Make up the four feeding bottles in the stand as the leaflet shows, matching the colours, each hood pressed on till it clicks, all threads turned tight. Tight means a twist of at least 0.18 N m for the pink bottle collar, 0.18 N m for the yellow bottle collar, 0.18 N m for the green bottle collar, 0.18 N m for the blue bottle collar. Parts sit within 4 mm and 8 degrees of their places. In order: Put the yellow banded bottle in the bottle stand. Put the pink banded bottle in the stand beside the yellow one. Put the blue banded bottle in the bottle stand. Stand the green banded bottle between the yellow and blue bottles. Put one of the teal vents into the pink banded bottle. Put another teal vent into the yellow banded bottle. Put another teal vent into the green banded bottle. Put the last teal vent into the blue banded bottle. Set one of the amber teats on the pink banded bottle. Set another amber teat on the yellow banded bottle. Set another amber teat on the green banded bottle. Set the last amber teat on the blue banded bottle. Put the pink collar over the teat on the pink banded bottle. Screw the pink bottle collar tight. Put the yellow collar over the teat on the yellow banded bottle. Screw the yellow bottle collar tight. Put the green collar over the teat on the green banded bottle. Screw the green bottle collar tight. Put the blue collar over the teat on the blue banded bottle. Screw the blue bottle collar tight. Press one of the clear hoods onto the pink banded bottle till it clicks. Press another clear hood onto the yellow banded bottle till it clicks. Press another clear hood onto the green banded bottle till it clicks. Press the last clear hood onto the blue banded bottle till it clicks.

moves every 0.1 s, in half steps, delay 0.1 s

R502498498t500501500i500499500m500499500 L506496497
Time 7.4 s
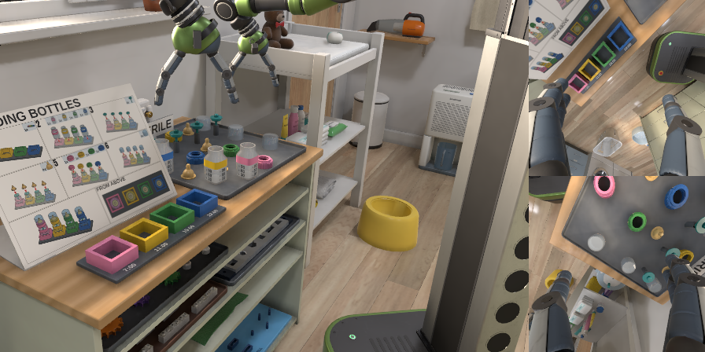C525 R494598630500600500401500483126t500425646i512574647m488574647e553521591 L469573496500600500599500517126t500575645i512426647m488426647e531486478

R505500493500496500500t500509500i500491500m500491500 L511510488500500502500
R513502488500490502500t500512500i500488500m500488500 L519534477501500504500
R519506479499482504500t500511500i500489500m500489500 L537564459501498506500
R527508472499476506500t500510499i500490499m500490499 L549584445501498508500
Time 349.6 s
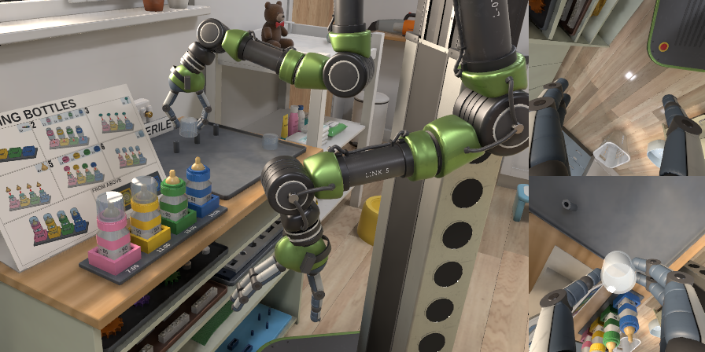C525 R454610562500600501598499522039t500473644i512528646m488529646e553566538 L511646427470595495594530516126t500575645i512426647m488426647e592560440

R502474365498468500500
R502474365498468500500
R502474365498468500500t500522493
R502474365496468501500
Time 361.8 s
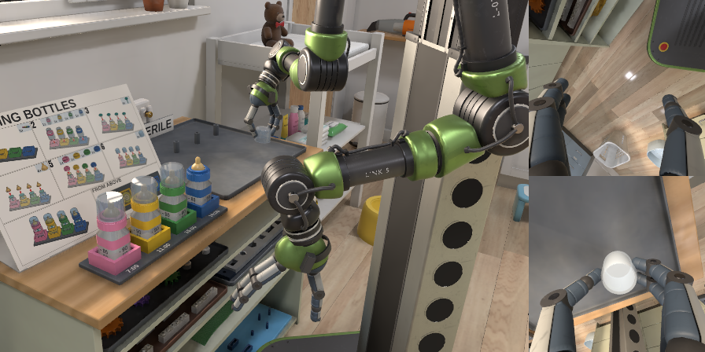C525 R501632615500600501575499566039t500473644i512528646m488530646e537568542 L511646427470595495594530516126t500575645i512426647m488426647e592560440

R444464401498466500500
R441462395498480500500
R440462389498490500500
R438460387498494502500
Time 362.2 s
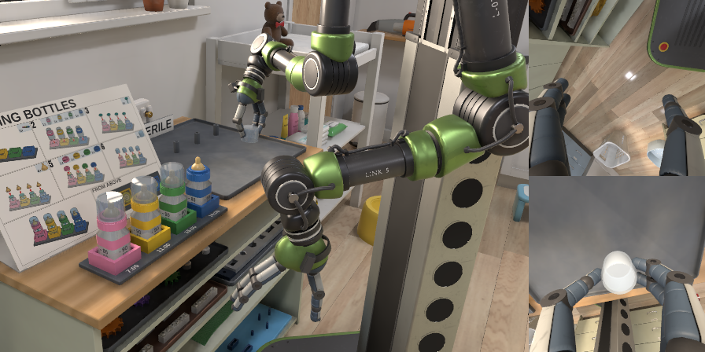C525 R491625597501600500561499579039t500473644i512528646m488530646e542567533 L511646427470595495594530516126t500575645i512426647m488426647e592560440

R438460385498496502500
R438460387498496502500
R438462387498496502500
R438462387498496502500
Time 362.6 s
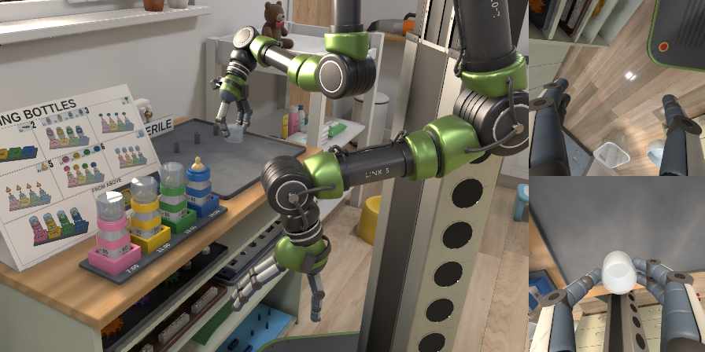C525 R482619580501600500559499581039t500473644i512528646m488530646e548566529 L511646427470595495594530516126t500575645i512426647m488426647e592560440

R438460387498496502500
R438460387
R438460385498500502500
R440460385498508502500
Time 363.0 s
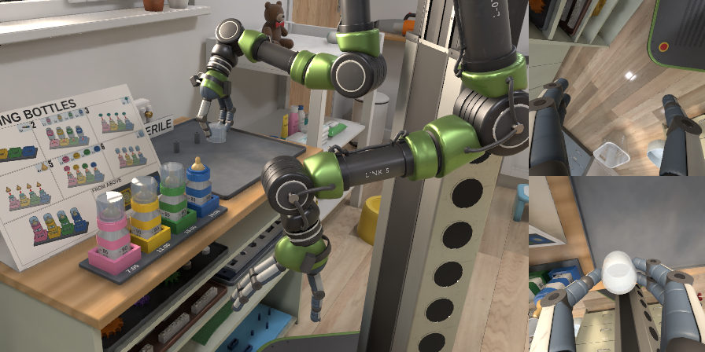C525 R470612558501600501556499583039t500473644i512528646m488530646e556565534 L511646427470595495594530516126t500575645i512426647m488426647e592560440

R444460385498520500500
R452458384496534503500
R481460379496542503500t500522493m500477493
R512464381498546502500
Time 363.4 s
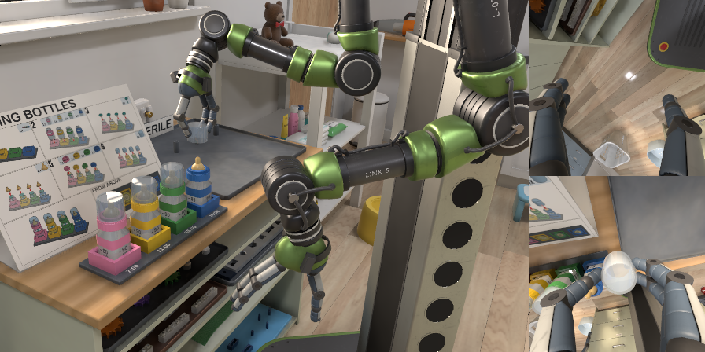C525 R461605538501600501566499575039t500473644i512528646m488530646e556566541 L511646427470595495594530516126t500575645i512426647m488426647e592560440

R532476395498542502500
R533490417498534502500
R521510449
R509522477498510500500
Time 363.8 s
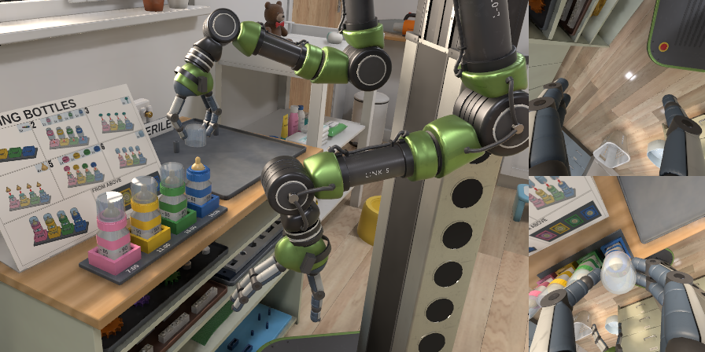C525 R465601521500600501582499558039t500473644i512528646m488529646e562564549 L511646427470595495594530516126t500575645i512426647m488426647e592560440

R503524494
R500516500
R500508500
hold
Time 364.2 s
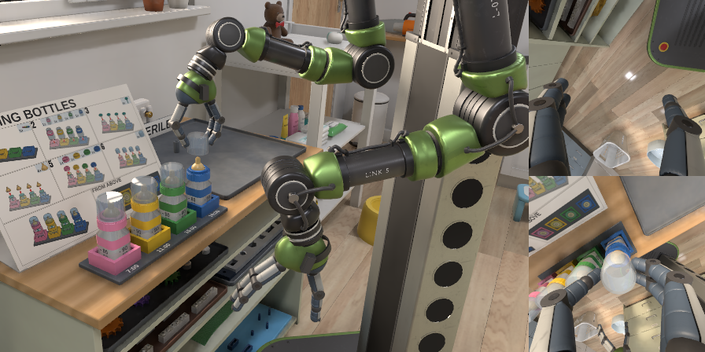C525 R466605519501600500583499555039t500473644i512528646m488529646e563564549 L511646427470595495594530516126t500575645i512426647m488426647e592560440

hold
hold
R500514500500500502500
R500530500
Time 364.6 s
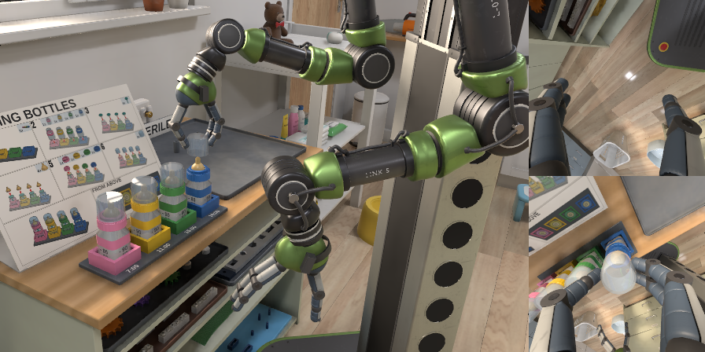C525 R466605519500600500583500555039t500473644i512528646m488529646e563564550 L511646427470595495594530516126t500575645i512426647m488426647e592560440

R500542500
R500542500
R500532500
R502522500
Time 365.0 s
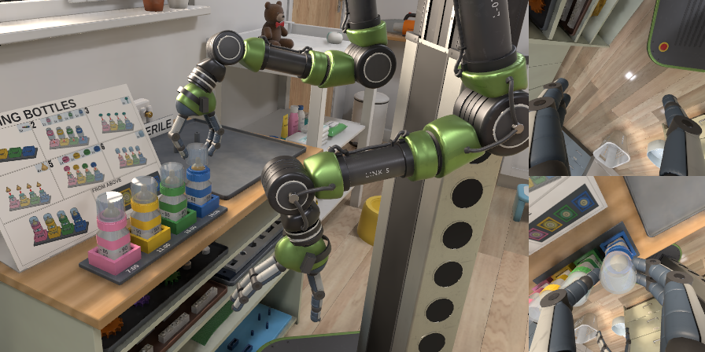C525 R466612519500600500583500555040t500471645i512528646m488529646e564564550 L511646427470595495594530516126t500575645i512426647m488426647e592560440

R502514500
R502514500
R502514500t500526492i500479493m500479494
R500516500
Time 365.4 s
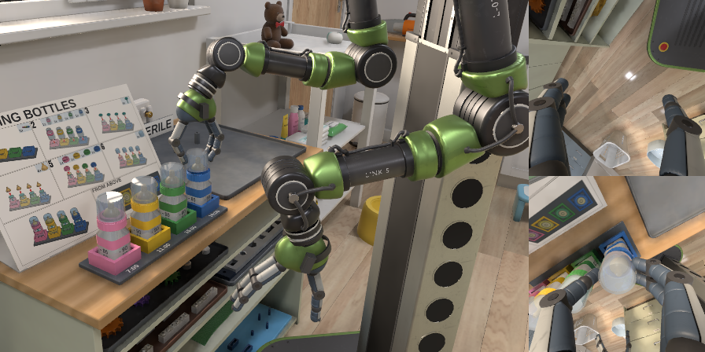C525 R466614519500600500583500555042t500470645i512528646m488529646e564563550 L511645427470595495594530516126t500575645i512426647m488426647e592560440

R502522500
R502526500
R502526502t500528490i500480495m500480495
hold
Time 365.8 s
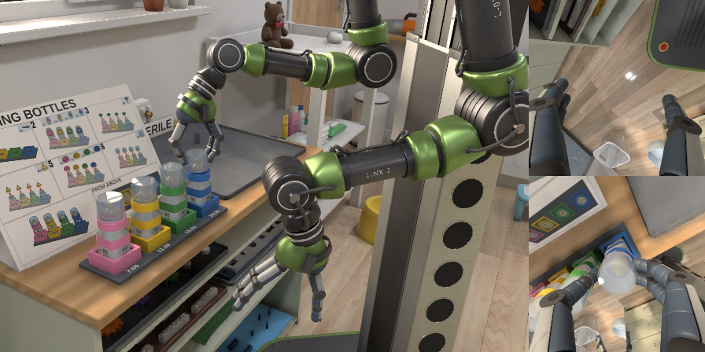C525 R465615519499600500583500555042t500470645i512528645m488529645e563563550 L512646427470595495594531516126t500575645i512426647m488426647e592560440

R502524502
R502524502498500500500
hold
hold
hold
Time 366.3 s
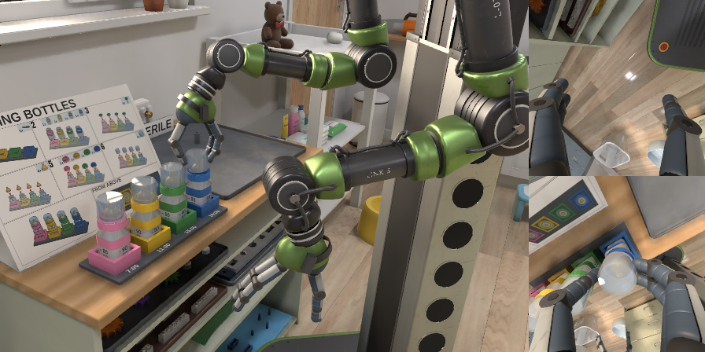C525 R465615519499600500583501555042t500470645i512529645m488530645e563564550 L512646427470595495594531516126t500575645i512426647m488426647e592560440

R504500501
R502480502
R502476500
R500480500
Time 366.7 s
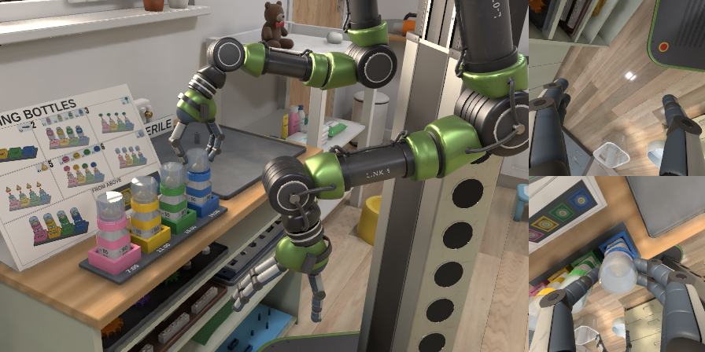C525 R466614519500600500583500555043t500471645i512530646m488531646e564564550 L511646427470595495594530516126t500575645i512426647m488426647e592560440

Ri500477493m500477494
R502494500
hold
hold
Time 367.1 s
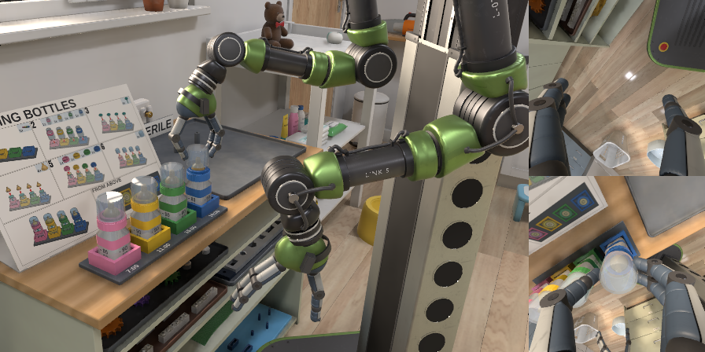C525 R466612519499600500583501555043t500471645i512530646m488531646e564563550 L511645427470595495594530516126t500575645i512426647m488426647e592560440

hold
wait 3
R500502502
hold
hold
